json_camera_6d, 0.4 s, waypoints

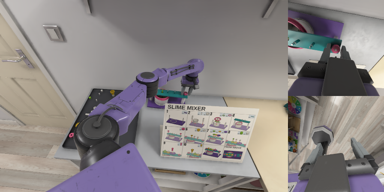R 452 457 127, 0 69 72, 53 61 -59, 94. L 281 -22 843, 0 69 73, 99 9 -9, 35. Base. Head 58 46. Camera 712, 0 -69 -72
{"right": {"position": [0.452, 0.457, 0.127], "rotation": [0.848, -0.383, 0.366, 0.530, 0.613, -0.586], "gripper": 0.094}, "left": {"position": [0.281, -0.022, 0.843], "rotation": [0.126, -0.722, 0.680, 0.992, 0.090, -0.088], "gripper": 0.035}, "base": [0.000, 0.000, 0.000], "head": [1.013, 0.808]}

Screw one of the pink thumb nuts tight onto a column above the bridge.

{"right": {"position": [0.451, 0.457, 0.127], "rotation": [0.848, -0.384, 0.366, 0.530, 0.613, -0.586], "gripper": 0.094}, "left": {"position": [0.280, -0.022, 0.843], "rotation": [-0.763, -0.470, 0.444, 0.647, -0.553, 0.525], "gripper": 0.017}, "base": [0.000, 0.000, 0.000], "head": [1.011, 0.808]}
